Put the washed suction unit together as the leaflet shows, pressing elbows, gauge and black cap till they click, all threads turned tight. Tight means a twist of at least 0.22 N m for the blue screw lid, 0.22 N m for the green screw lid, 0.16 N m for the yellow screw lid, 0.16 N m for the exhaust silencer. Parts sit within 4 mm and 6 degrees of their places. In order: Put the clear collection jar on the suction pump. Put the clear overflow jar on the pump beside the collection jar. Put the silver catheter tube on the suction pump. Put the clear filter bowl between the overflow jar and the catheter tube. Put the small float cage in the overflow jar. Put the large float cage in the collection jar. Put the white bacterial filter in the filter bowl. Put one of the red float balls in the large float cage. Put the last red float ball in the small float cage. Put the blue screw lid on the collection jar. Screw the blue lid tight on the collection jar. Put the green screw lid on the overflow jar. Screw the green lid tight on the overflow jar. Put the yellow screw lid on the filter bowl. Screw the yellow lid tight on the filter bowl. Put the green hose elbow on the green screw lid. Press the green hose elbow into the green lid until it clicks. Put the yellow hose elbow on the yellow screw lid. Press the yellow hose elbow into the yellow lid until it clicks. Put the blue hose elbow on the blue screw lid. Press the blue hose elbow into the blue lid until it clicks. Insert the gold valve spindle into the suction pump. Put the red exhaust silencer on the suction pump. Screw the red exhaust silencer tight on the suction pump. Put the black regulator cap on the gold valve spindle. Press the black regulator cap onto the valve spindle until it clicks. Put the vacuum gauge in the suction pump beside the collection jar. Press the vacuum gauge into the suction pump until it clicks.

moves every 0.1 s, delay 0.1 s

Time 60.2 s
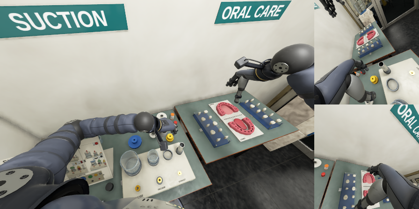C547 R589576345499600500519500598096t515488623i521606624m504606625r487607622l472604602e630562263 L514625315500600500414501449064t515493625i524414625m506414625r490459566l479461560e412596308

L447494507
L447495507
L447495506
L447495506
L447495507
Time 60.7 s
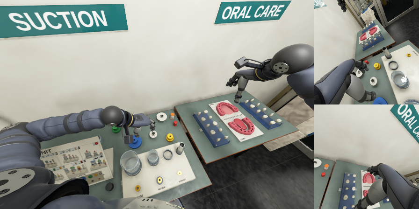C547 R589576345499600500519500598096t515488623i521606624m504606625r487607622l472604602e630562263 L483621320500600500414501449064t515493625i524414625m506414625r490459566l479461560e383579292

L447495507
L447495507
L447495507
L447495507
L447495507499498501500
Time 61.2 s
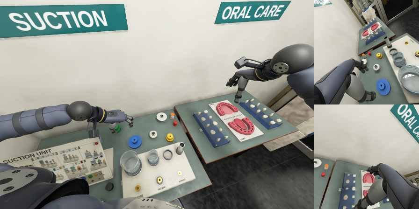C547 R589575345499600500519500598096t515488623i521606624m504606625r487607622l472604602e630562263 L454618324500600500414501449064t515493625i524414625m506414625r490459566l479461560e367553270

L447495507499487501500
L447495506500475500500e500464465
L448496506500467500500
L450495506500465500500
L453496505500464500500
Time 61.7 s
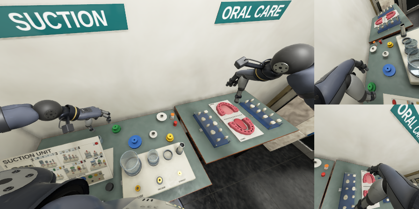C547 R589575345499600500519500598096t515488623i521606624m504606625r487607622l472604602e630562263 L426615328500600500435500424064t515493625i524414625m506414625r490459566l479461560e366533252

L455496505500464501500
L456496506500464501500
L457498506500464500500e499508487
L458501506500465500500e497512491
L460504506500465500500
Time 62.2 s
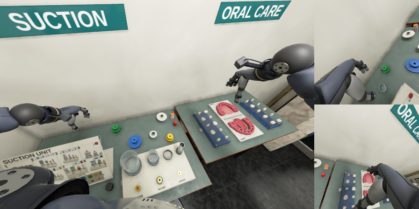C547 R589575345499600500519500598096t515488623i521606624m504606625r487607622l472604602e630562263 L401613331500600500496500400064t515493625i524414625m506414625r490459566l479461560e367528242

L461508505500464501500
L462512505500464501500
L465517505500465500500
L468522504500466500500
L473525504500467501500
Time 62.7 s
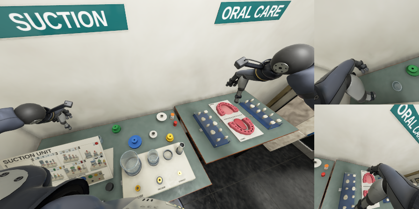C547 R589576345499600500519500598096t515488623i521606624m504606625r487607622l472604602e630562263 L380618333500600500558500419064t515493625i524414625m506414625r490459566l479461560e365535246

L478528503500469501500
L483531503500469500500
L486535502499469500500
L489539501499467500500
L492543501500465500500
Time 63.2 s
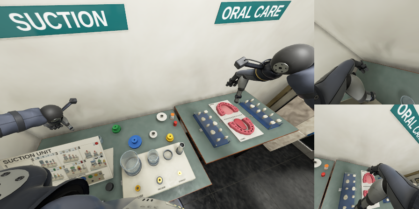C547 R589576345499600500519500598096t515488623i521606624m504606625r487607622l472604602e630562263 L368634335500600500594500465064t515493625i524414625m506414625r490459566l479461560e365546261

L495546501500464501500
L497547501500465501500
L499546500500467500500
L500543500500471500500
L501533500500478500500
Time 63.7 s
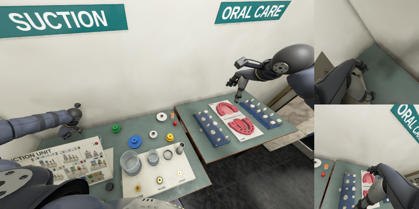C547 R589576345500600500519500598096t515488623i521606624m504606625r487607622l472604602e630562263 L365659335500600500596500529064t515493625i524414625m506414625r490459566l479461560e372565280

L501522499500486500500e511515514
L500511499500493501500e506506508
hold
L500500500500500500500
hold
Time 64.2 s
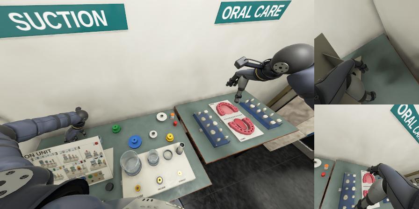C547 R589575345500600500519500598096t515488623i521606624m504606625r487607622l472604602e630562263 L365669335499600500586501551064t515493625i524414625m506414625r490459566l479461560e377572287

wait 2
Ri501500500r500492501l500499501
Ri502500500m501500500r500462496l502480507 L500499500
Ri502500500m502500500r502437471l505448498
Rm502500500r502447450l507438471
Rr502475452l505460452
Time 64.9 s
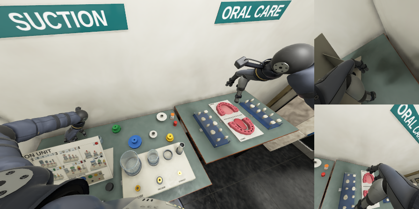C547 R589575345499600500519500598096t515488623i523605624m505606625r488552605l475565607e630562263 L365669336500600500586500551064t515493625i524414625m506414625r490459566l479461560e377572287

Rl502487464
Rr501500492l500500483
Rr501500498
Rr500500498l500501497 L505497501500502500500
L514492502500507500500
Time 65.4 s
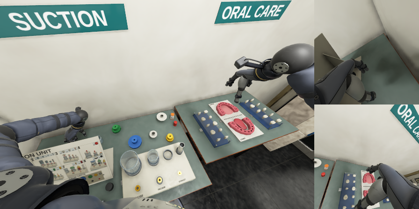C547 R589575345499600500519500598096t515488623i523606624m506606625r490540567l478538561e630562263 L366669336500600500586500551064t515493625i524414625m506414625r490459566l479461560e377572286

L526485504500512500500
L536478505500517500500
Rl501500500 L542474506500522500500
L546473506500525500500
L547473507500527500500
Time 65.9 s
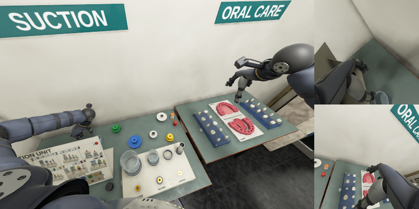C547 R589575345500600500519500598096t515488623i523606624m506606625r490540566l478539560e630562263 L380660338500600500596500527064t515493625i524414625m506414625r490459566l479461560e375568285

L547473507500528500500
L546473507500529499500
L547473507500529499500e502494506
L547473507500529500500
L547473507500530500500
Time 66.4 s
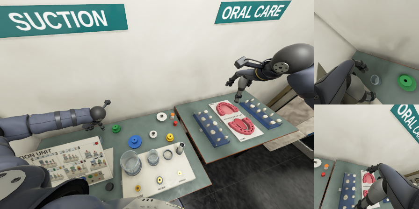C547 R589575345500600500519500598096t515488623i523606624m506606625r490540566l479539560e630562263 L408644342500600500595500470064t515493625i524414625m506414625r490459566l479461560e375566286

L546473507499530500500
L546473507499530500500
L547473507500530499500
L547472507500529499500
L547472507500528499500e510495516
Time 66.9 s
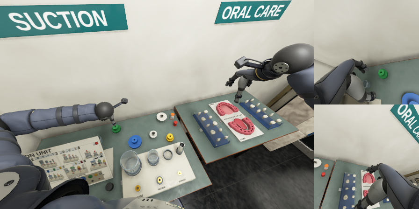C547 R589575345500600500519500598096t515488623i523606624m506606625r490540566l479539560e630562263 L434629345500600500564500423064t515493625i524414625m506414625r490459566l479461560e378565291

L546473507500527500500e513494519
L545474506500524500500
L542476506500521499500
L535479505500517499500
L525485504500512500500
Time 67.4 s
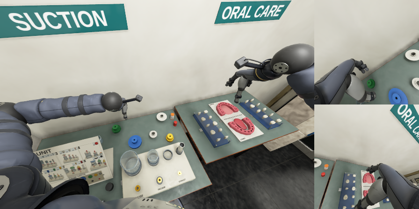C547 R589576345499600500519500598096t515488623i523606624m506606625r490540566l479539560e630562263 L457615349500600500524500403064t515493625i524414625m506414625r490459566l479461560e385563301

L514491502500507500500
L505496501500503499500
L501499500
hold
hold
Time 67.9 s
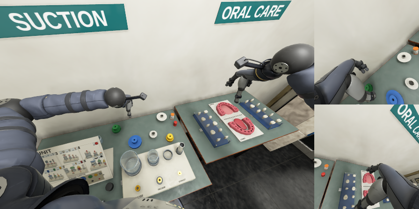C547 R589575345499600500519500598096t515488623i523606624m506606625r490540566l479539560e630562263 L463612349500600500515500401064t515493625i524414625m506414625r490459566l479461560e388563305

B500500502
B500500508
B500500517
B500500526
L498500500 B500500535
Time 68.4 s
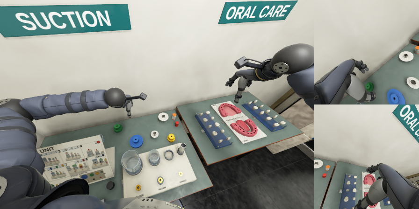C547 R589576345499600500519500598096t515488623i523606624m506606625r490540566l479539560e630562262 L463612349500600500515500401064t515493625i524414625m506414625r490459566l479461560e388563306

R498500501 L498500500 B500500543
B500500551
B500500557
R499499500 L499500500 B500500563
B500500568
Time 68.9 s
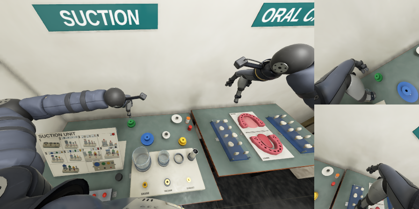C547 R589576345499600500519500598096t515488623i523606624m506606625r490540566l479539560e631562260 L463612349500600500515500401064t515493625i524414625m506414625r490459566l479461560e389563307

B500500573
R499500500 L499500499 B500500577
B500500580
B500500582
B500500582
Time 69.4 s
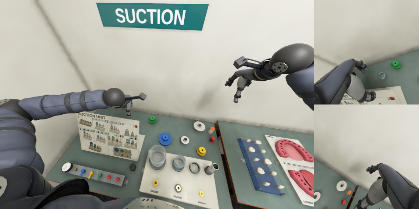C547 R589576346499600500519500598096t515488623i523606624m506606625r490540566l479539560e629562264 L463612349500600500515500401064t515493625i524414625m506414625r490459566l479461560e387562304

B500500582
B501500581
B501500580
B500500577
B500500573
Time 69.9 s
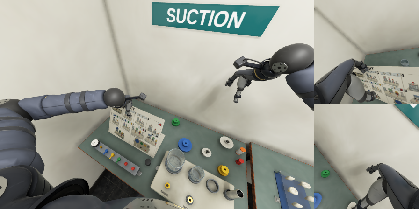C547 R589576346499600500519500598096t515488623i523606624m506606625r490540566l479539560e631562260 L463612349500600500515500401064t515493625i524414625m506414625r490459566l479461560e390562307

B500500567
B500500561
R501500499 B500500555
B500500549
B500500541
